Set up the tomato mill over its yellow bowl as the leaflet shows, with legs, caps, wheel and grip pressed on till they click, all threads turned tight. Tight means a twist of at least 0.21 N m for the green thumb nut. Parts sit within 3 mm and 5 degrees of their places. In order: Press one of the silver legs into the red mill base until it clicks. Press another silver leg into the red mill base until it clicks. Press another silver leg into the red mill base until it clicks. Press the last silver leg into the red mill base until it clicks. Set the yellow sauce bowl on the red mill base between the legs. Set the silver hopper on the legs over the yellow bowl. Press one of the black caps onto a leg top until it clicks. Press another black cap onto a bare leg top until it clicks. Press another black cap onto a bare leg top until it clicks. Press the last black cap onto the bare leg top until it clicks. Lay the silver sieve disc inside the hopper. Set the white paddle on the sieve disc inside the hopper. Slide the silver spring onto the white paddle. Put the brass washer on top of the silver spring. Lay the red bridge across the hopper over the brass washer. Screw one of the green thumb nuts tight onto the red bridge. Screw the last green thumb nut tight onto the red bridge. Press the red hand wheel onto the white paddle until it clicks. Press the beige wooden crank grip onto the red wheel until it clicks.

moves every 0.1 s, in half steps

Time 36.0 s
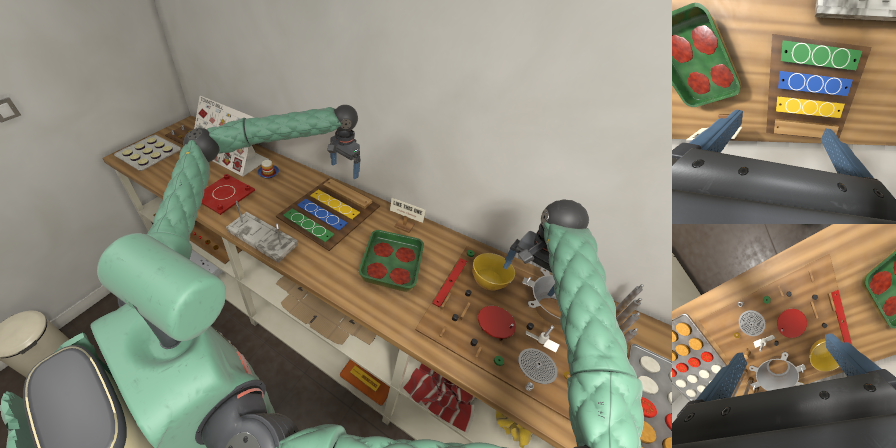C544 R622691390500600500431500573110e587655269 L503702528500600500431500573110e377663510

R496496499 L498498500
R498492498 L498494498
R498482498e504488519 L497482497e518490500
R498468500e504472519 L496466499e518474502
R496452499e504458519 L496452499e518462502
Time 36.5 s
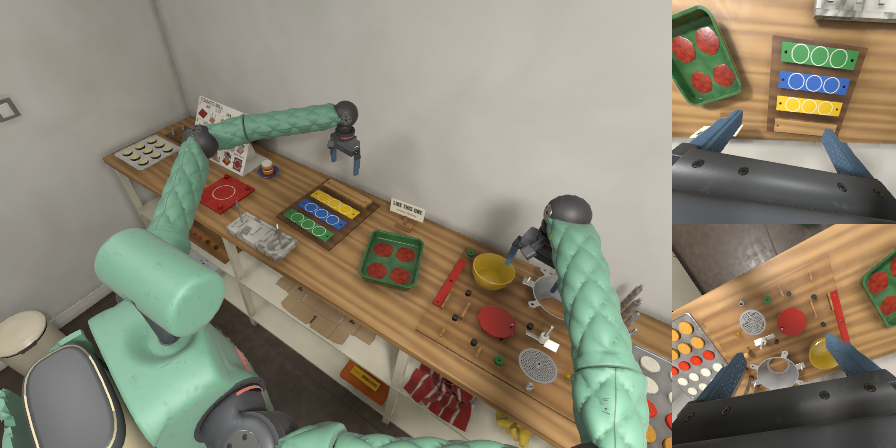C544 R622686391500600500431500573110e587652269 L503698528500600500431500573110e377659510

R497444497e504456519 L497446497e520458500
R497440497e504456521 L498442498e521456498
R498444500e504456521 L500446500e520458500
R498452500e504458521 L498452500e520460500
R498456500e504460519 L498456500e518462500
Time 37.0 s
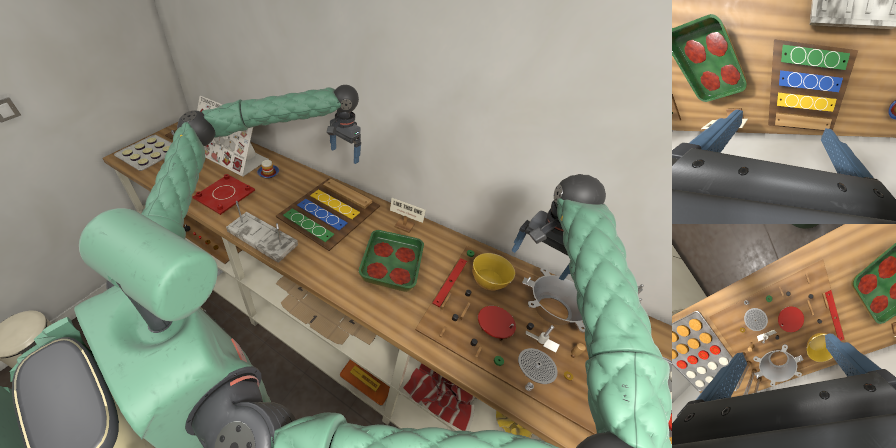C544 R622673390500600500431500573110e587639269 L503684528500600500431500573110e377647510

R498454500e504460519 L498454500e518462500
R496454499e504460519 L497456497e518462500
R497456497e504460519 L497456497e518464500
R497458497e504464519 L496458499e520466500
R498462500e504464519 L498462500e520466502
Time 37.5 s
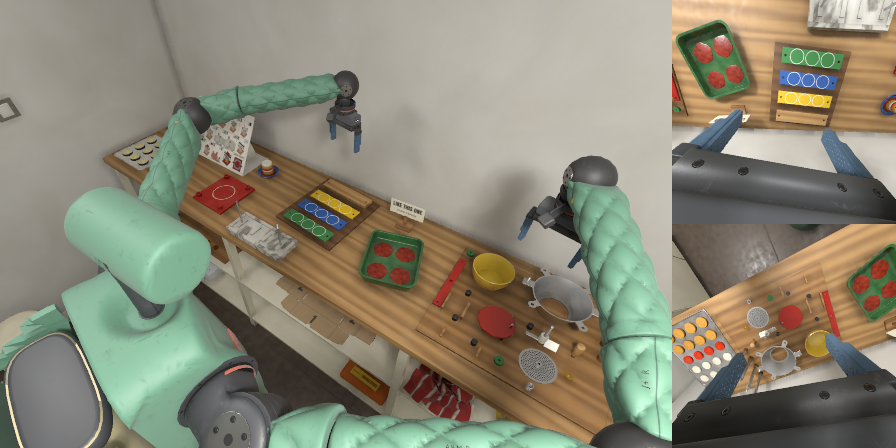C544 R622663390500600500432500573110e587628269 L503674528500600500431500573110e377635510

R498476500e506472520 L498476498e520474502
hold
hold
hold
hold
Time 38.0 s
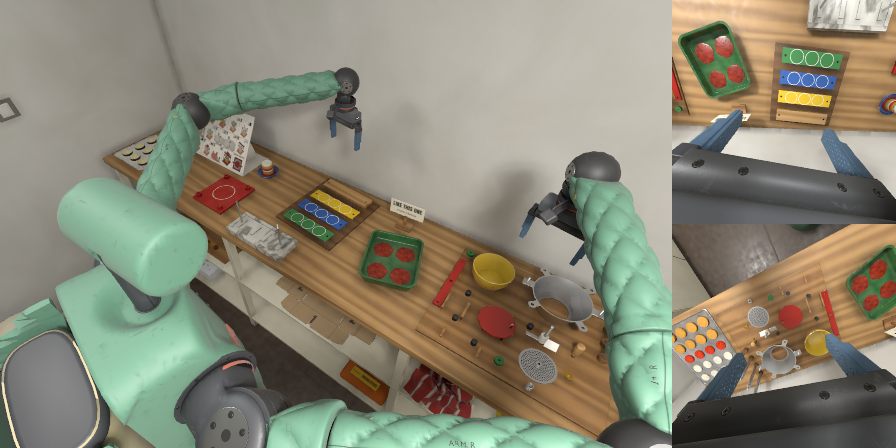C544 R622660391500600500432500573110e587624269 L503672528500600500431500573110e377632510

hold
R495494495
R496496489 B501500502
R499496484500502500500 B502500504
R501496478500504500500 B503500506
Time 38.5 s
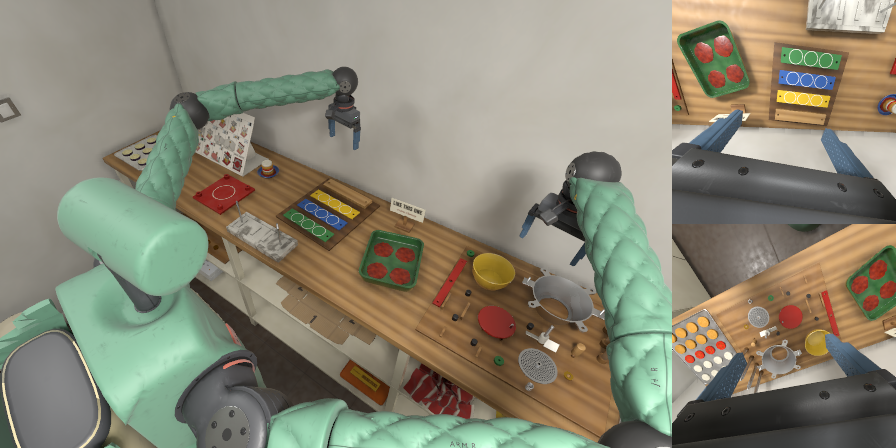C544 R622660390500600500432500573110e588625269 L501671529500600500431500572110e376632510

R501496467500504500500 B503500509
R501496457500504500500 B504500512
R501496449500506500500 B506500514
R500496443500506500500 B507501515
R503496437500506500500 B507501517
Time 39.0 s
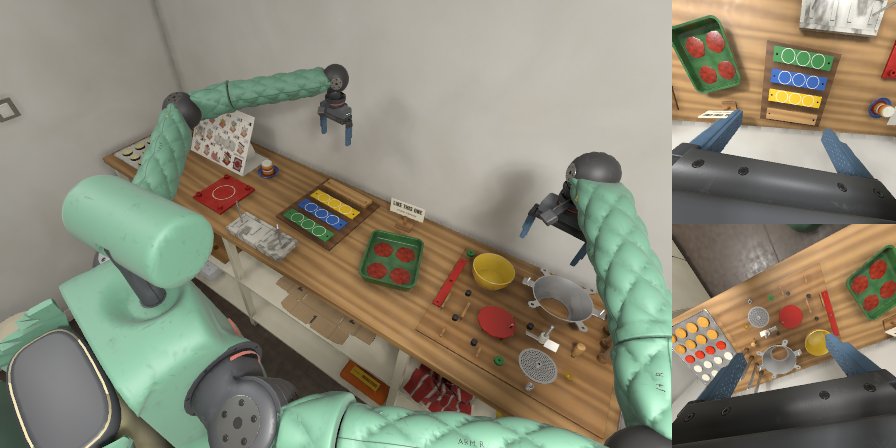C544 R622660390500600500432500573110e591627268 L493671535500600500428500569110e370632511

R503496429500508500500 B508501519
R503496427500508500500e491512455 B508500520
R505496421500508500500e491512455 B509500521
R504494415500510500500e491518449 L496496499 B509501523
R504496415498510500500e491520449 B510501524
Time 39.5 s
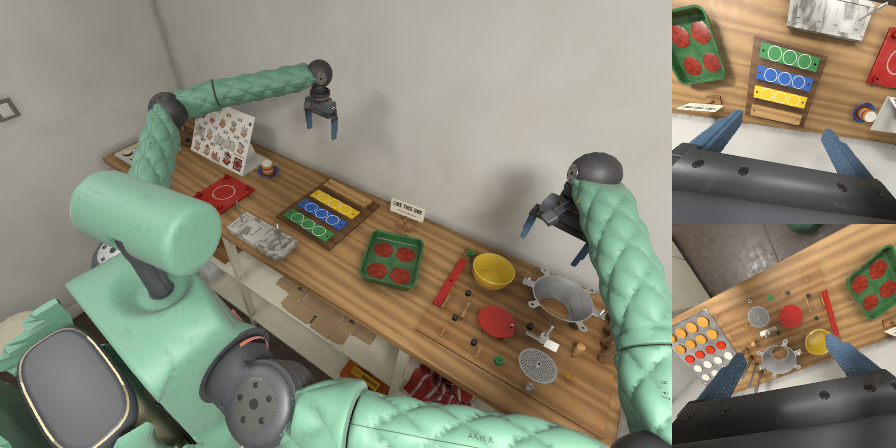C544 R622660390500600500432500573110e595632268 L480671545500600500422500563110e359632511

R503498413498510500500e489522446 B510501524
R502496415500510500500 B510500524
R505498411500510500500 B510501525
R505496411500508500500 B510501525
R504496417500508500500 B509501523
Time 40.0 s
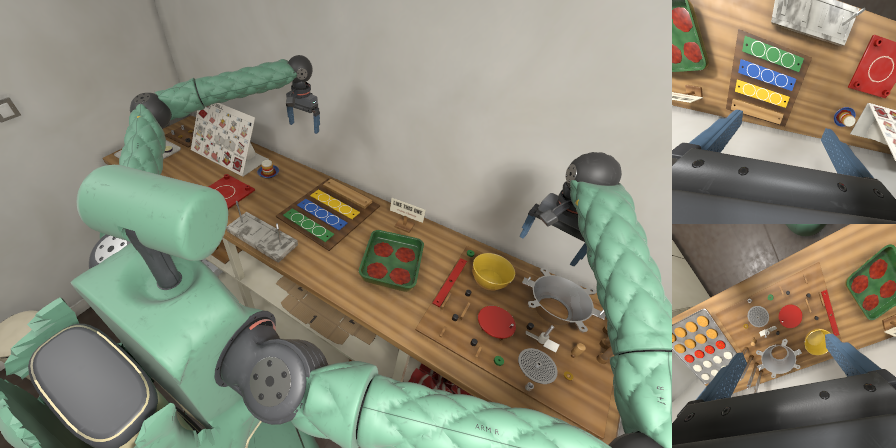C544 R622660390500600501431500573110e599640270 L463671555500600500417500556110e345632510

R503494421498510500500 B509500522
R502496423498510500500 B509500521
R503496429500508500500 B508500520
R504498435500506502500 B507501518
R501496439500506500500 B507501517
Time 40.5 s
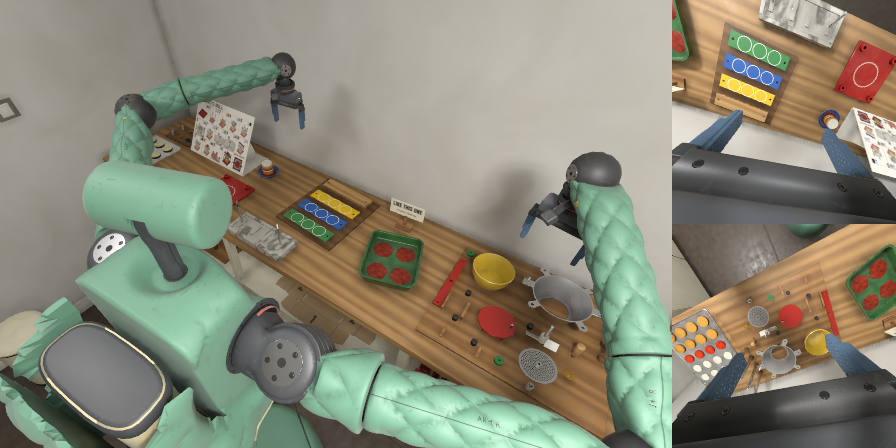C544 R622660390500600500431500573110e602649272 L448671562500600500413500549110e334632508

R500494445500506500500 B507500515
R500496453500506500500 B506500514
R503498460 B504500511
R501496467498504500500 B503500509
R499494475 B503500506
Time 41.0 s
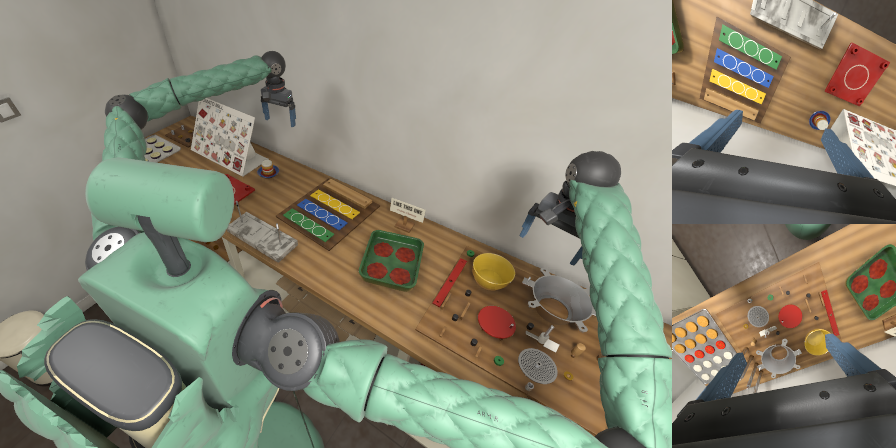C544 R622660391500600500432500573110e603654275 L439671565500600500411500546110e328632507

R497496487 B502500504
R497496495
hold
hold
hold
B502500505
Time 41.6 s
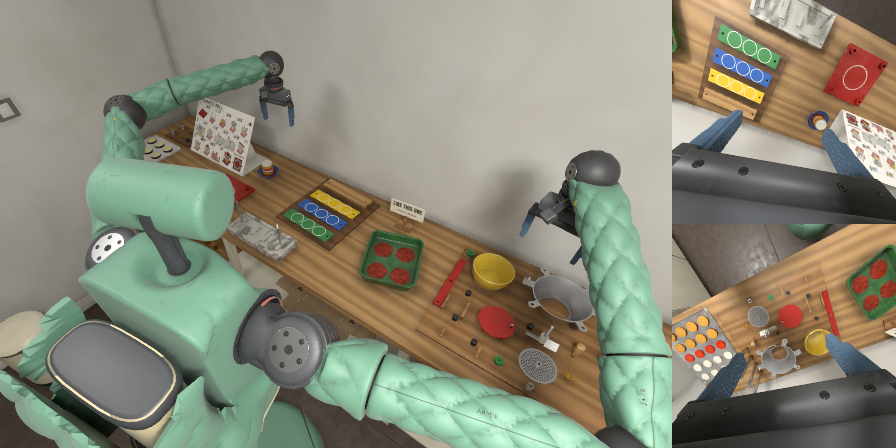C544 R622660391500600500431500573110e603655276 L439671566500600500411500545110e327632507

B507500518
B514501535
B520502550
B524502560
B527502567
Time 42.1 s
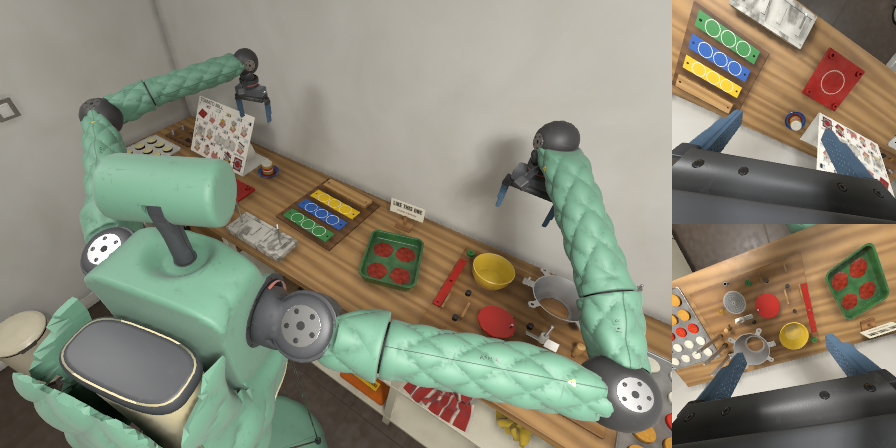C544 R617660420500600500423500564110e613654311 L415671573500600500406500535110e307632500

B526502567
B523502559
B519502550
B513501533
B506501518
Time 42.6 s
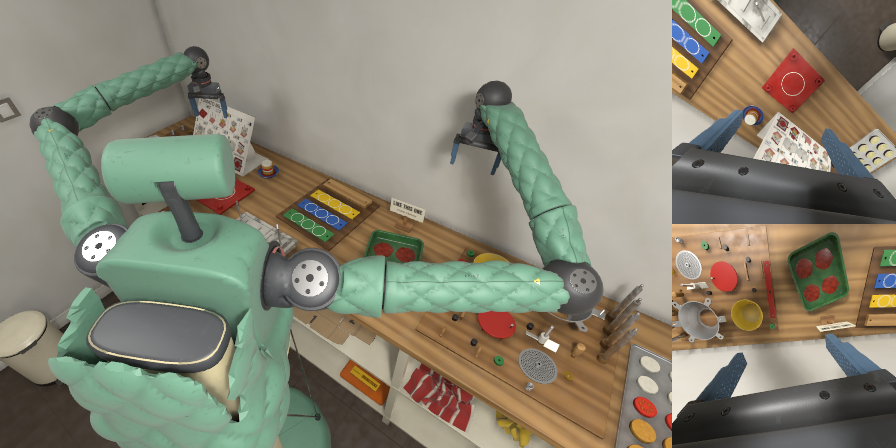C544 R599660472500600499412501547110e618655359 L369672579500600500401500514110e281632486

hold
hold
hold
hold
hold
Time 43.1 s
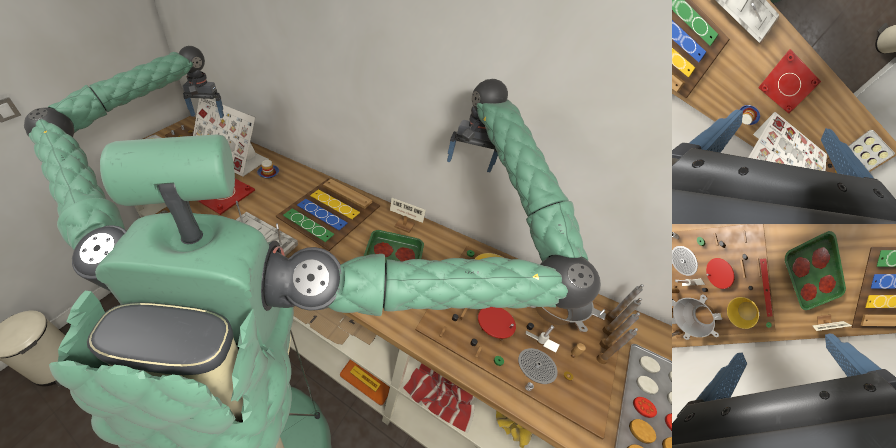C544 R597660476500600500411500545110e618655362 L366671578500600500401500512110e280632485

hold
hold
hold
R499482496 L486496487502504498500
R501470494 L476498478503510497500
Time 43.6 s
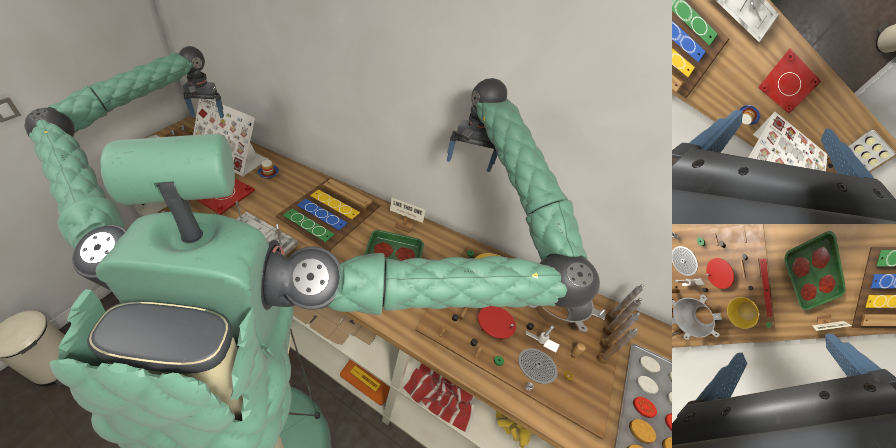C544 R597659476500600500411500545110e618655362 L365671578500600500401500514110e279632484

R517474487500506500500 L460500469503516497500
R536488477500512500460 L449498460505518495500
R542502474500512500460 L454496459505518495500
R540508476500510500460 L461496465503516495500
R537514479500510500460 L467498470503514497500
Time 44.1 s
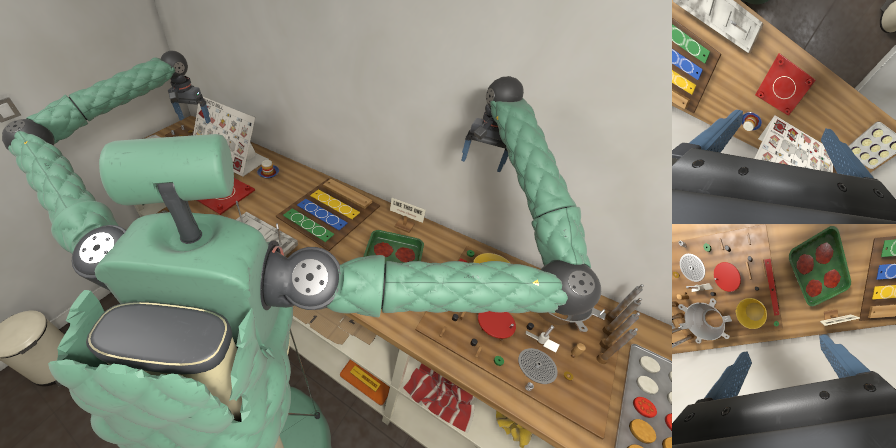C544 R605657472500600500414500552096e618657358 L355671570504600504404503527110e267636474

R534516483500510498460 L467498474503514497500
R532516482500510498466 L467498474503514497500e475508474
R543520472500512500500 L453498463505518495500e465510462
R566530461500518500500 L432498444508526493500e446520437
R584538451500522500500 L419498429508532491500e435530421
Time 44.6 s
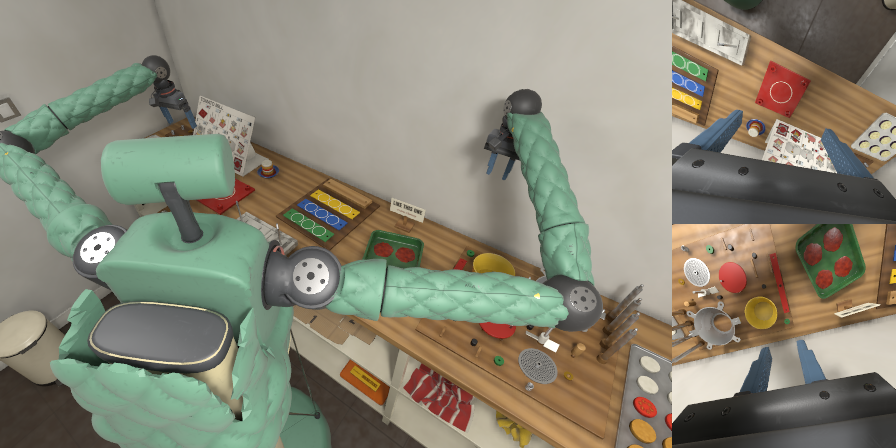C544 R619664465500600499422500562036e617662350 L343672560509599507411505544110e255640461

R587538449500524498500 L418496427508534490500
R588542452500524498500e494522470 L417498429508534490500
R590544454500524500500e495524476 L417500431508534491500
R589542458500524500500 L420498434508534491500
R591542456500524498500 L418498433508534491500
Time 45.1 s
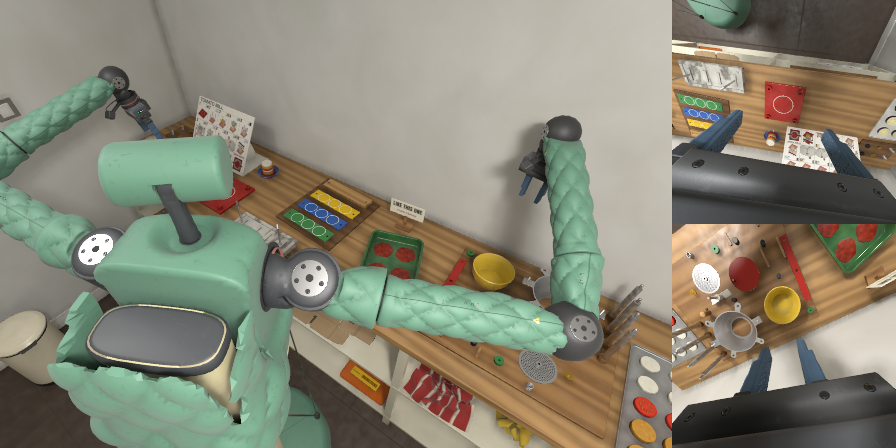C544 R643676453499600500437500578036e615669339 L322671542521597511429507570110e239649436

R588542452500524498500 L415498428510534490500
R587540449500524498500e496510483 L415496428510534490500
R588540452500524498500e496512489 L416496427508534491500
R588540453500524498500e497510493 L417498429508534491500
R590542454500524498500 L417500431508536491500
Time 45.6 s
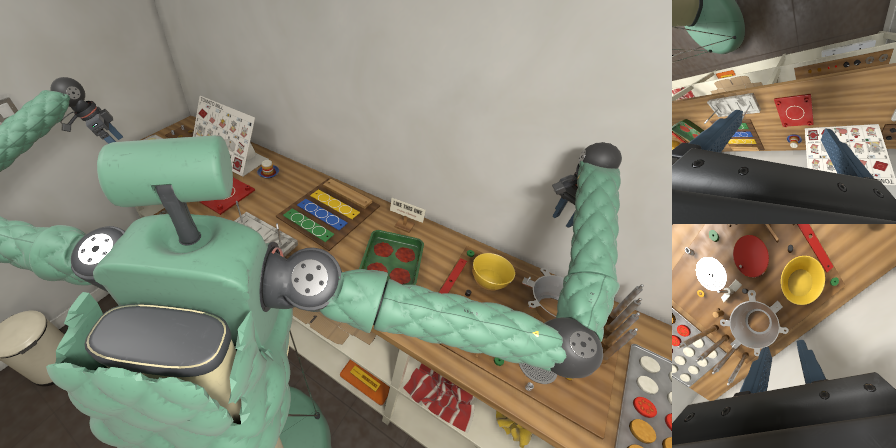C544 R667688440500600500456500590036e614673333 L300671523532594511456505589110e230658408

R587542455500522500500 L421498432508534491500
R590542454500524500500 L424498435508532491500
R585540455498524498500e502498509 L438498446506526493500
R588540453500524498500e503500513 L452500459505518495500
R590540454500524498500e504494517 L467500472503512497500e498514479
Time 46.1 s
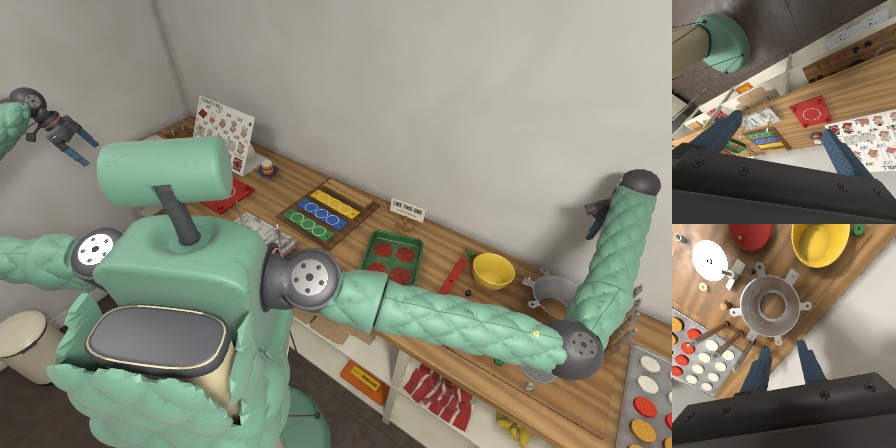C544 R691700428499600500477500597036e614673333 L283670508541591508480500598110e227663390

R590540454500522498500e508486522 L483500484
R589542456500522498500e508486528 L493498494500504500500
R587540455500524498500e509486535
R588538453500524498500
R581534456500522498500
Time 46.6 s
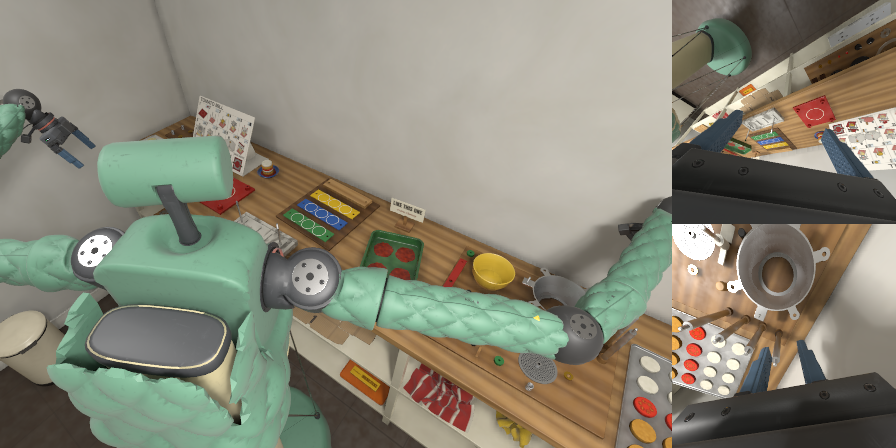C544 R713711417499600500496500600036e616669340 L281671506542591507484500599110e227665388

R565528463500518498500
R551520472498514498500
R532510484498510498500
R516502493
R503498497
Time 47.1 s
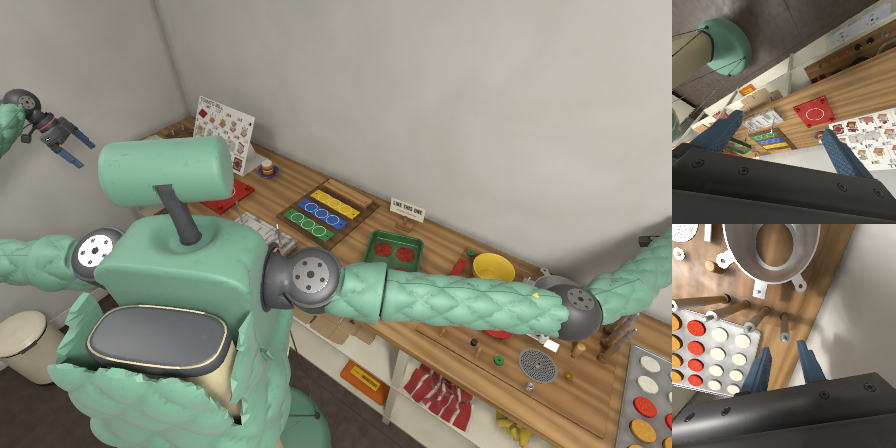C544 R728718409500600500510500600036e617665350 L281671506542591507484500599110e227665388

hold
hold
L497498497
hold
hold
R496492499 L495498497
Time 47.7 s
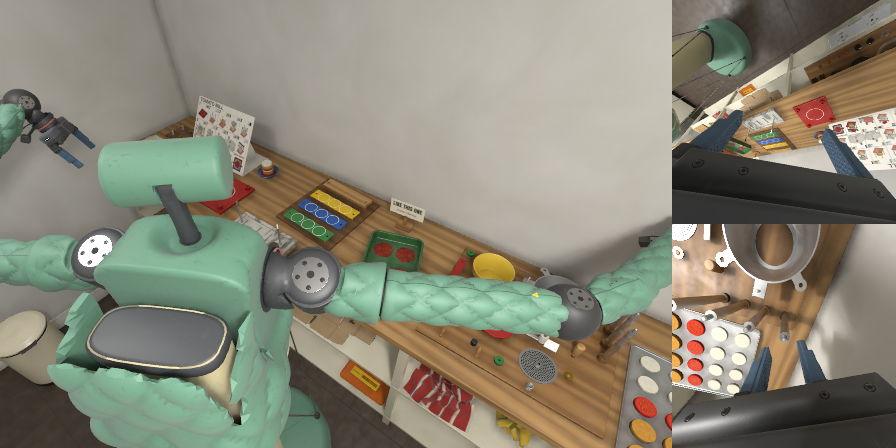C544 R728718409500600500509500600036e617665350 L281670506542591507484500599110e227665388

R494492499 L493498494
hold
hold
hold
hold
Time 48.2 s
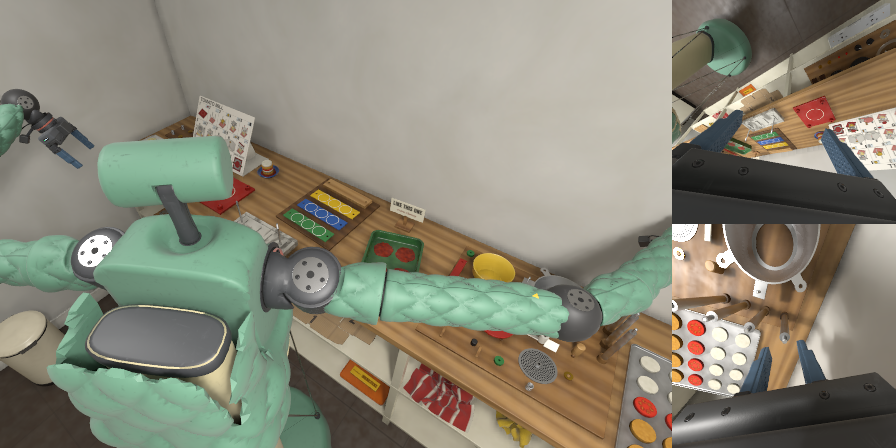C544 R728718410500600500509500600036e617665349 L280670506542591507484500599110e227665388

R496508499
R496522499
R496538499502500500500
R498548500
R497552497
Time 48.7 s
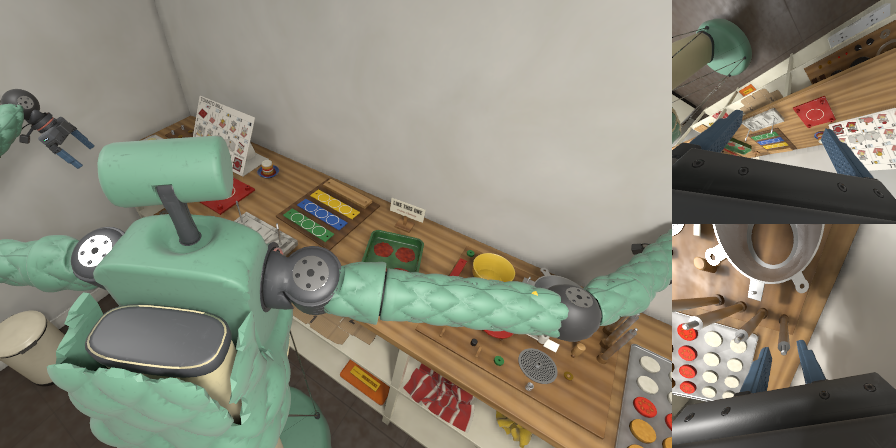C544 R728728410500600500509500600036e617665349 L280670506542591507484500599110e227665388

R496548499
R496546499
R496544499
R497534497
R498520498
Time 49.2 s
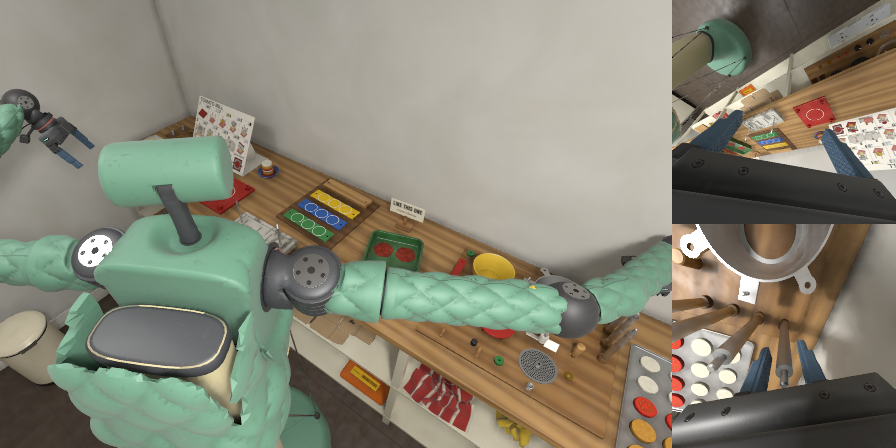C544 R728740410500600500509500600036e618665351 L280670506542591507484500599110e227665388

R498506500
hold
hold
R497496495500500498464
hold
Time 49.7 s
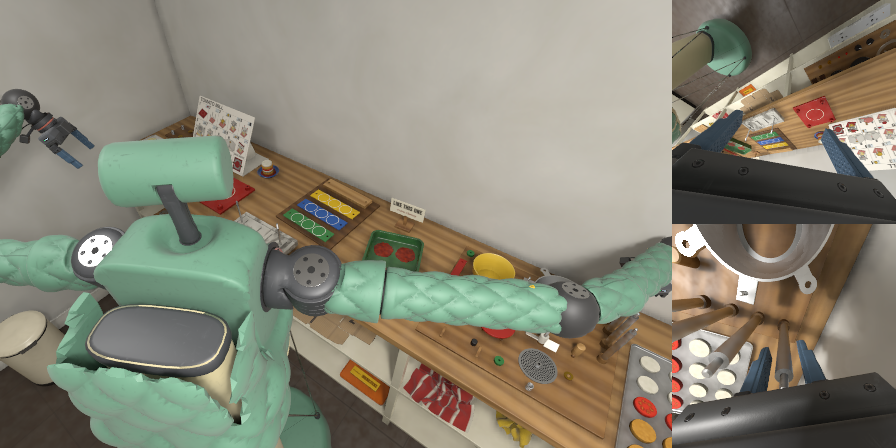C544 R728741410500600500509500600036e618665351 L280670506542591507484500599110e227665388

hold
R498494502
hold
hold
hold
hold
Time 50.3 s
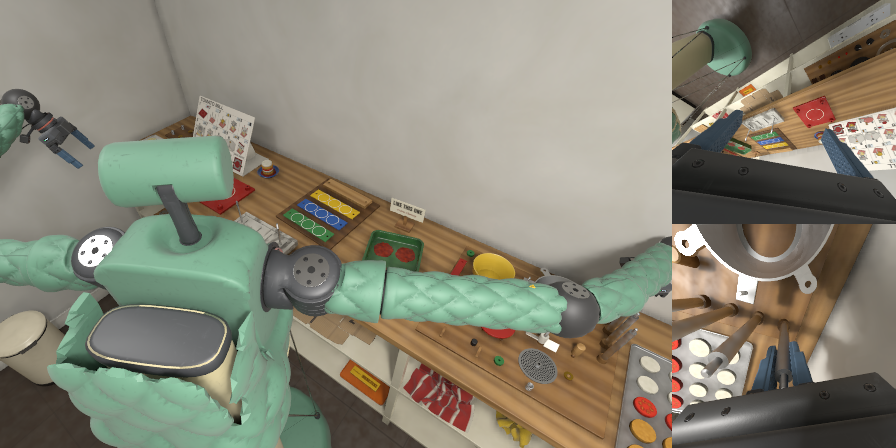C544 R728741410500600500509500600017e618665351 L280670506542591507484500599110e227665388

R497476497
R497456497
R496436499
R496426499e500500502
R497432497e503502505
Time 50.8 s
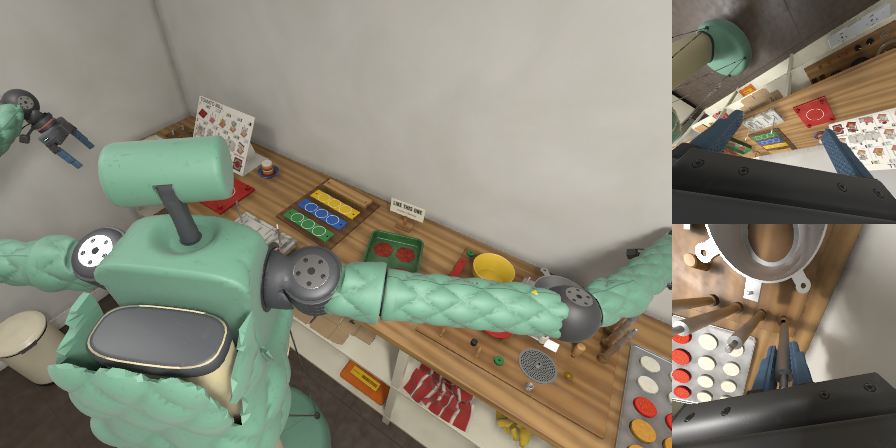C544 R728730410500600500509500600017e617665349 L280670506542591507484500599110e227665388

R497448497e501500504
R498472498
hold
hold
hold
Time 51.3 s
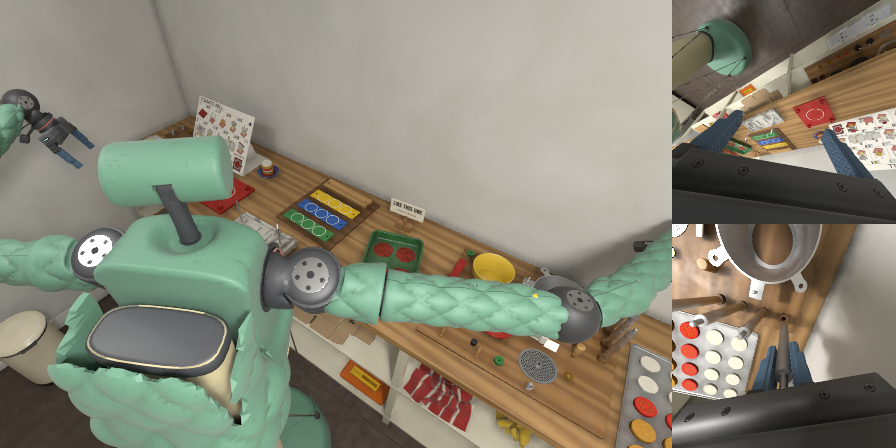C544 R728723410500600500509500600017e617666349 L280670506542591507484500599110e227665388

R485484503
R470472508500498500500
R452462514500496500500
R434454521500496500500
R418450527500494502500e490524459
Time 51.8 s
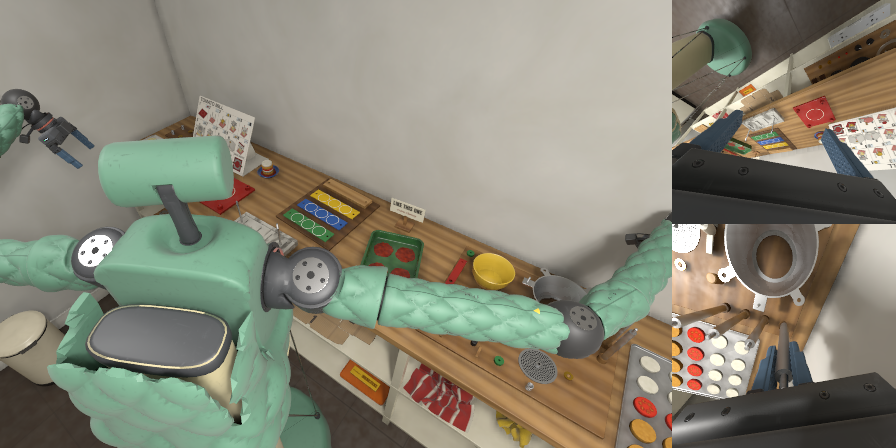C544 R719717413501600500507500600017e616669340 L280670506542591507484500599110e227665388

R405452535500492502500
R398462537502492502500
R394470538502494502500e489520465 L498498500
R394476536500494502500e490518471
R391480540500492500500e491516476
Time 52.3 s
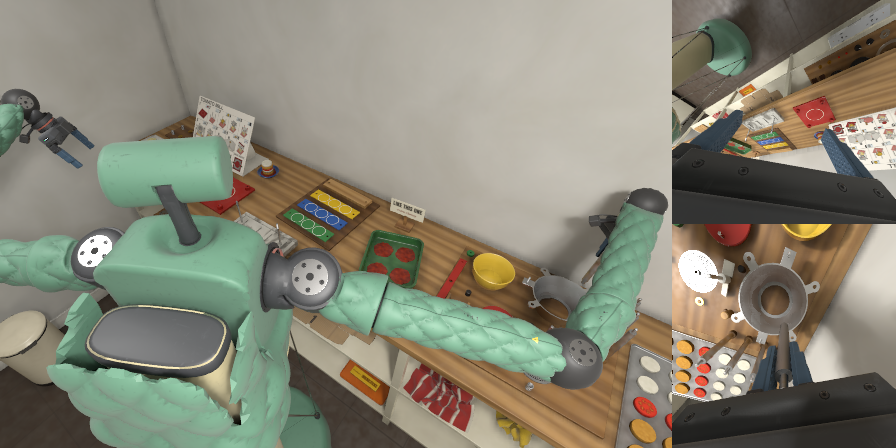C544 R693708423501600500501500600017e612675328 L280670506542591507484500599110e227665388

R391482540502492502500e492512480
R389484540502492502500e495510487
R389484540500492502500e496506491
R391488540500494502500e498506498
R391492540500494502500e500502500
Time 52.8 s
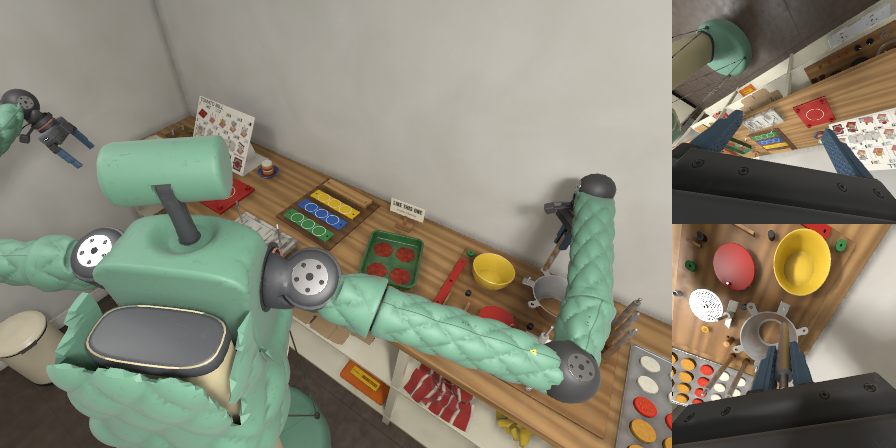C544 R664705434501600500494500600017e610678324 L280670506542591507484500599110e227665388

R394498538500494502500e500500500
R389500540502494500500e503496507
R389502541502492502500e504498511
R389504541500492502500e507492516
R391502542500492502500e509486523
